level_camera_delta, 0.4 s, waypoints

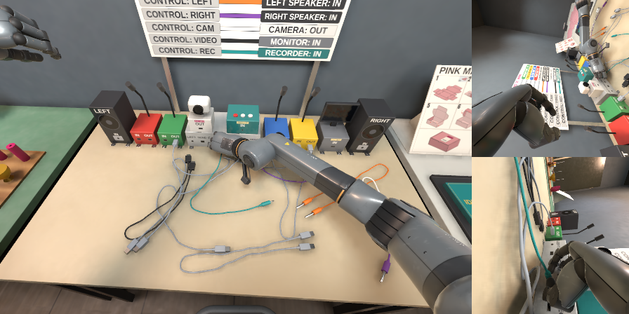R -49 569 538, -2 67 75, -96 -23 18, 0, tips 18 35 108, 25 57 109, 6 45 63, -14 43 57. L -394 199 444, 5 67 74, -95 26 -17, 11, tips 16 -27 124, 25 -65 125, 6 -43 75, -13 -40 67. Base. Head 0 50. Camera 600, 0 77 64, 100 0 0

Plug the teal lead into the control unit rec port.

R500499494500500500500t504520488i499483488m500500500r500500500 L500500501500500500501t500500500i500500500m500500500r500500499 B500500500
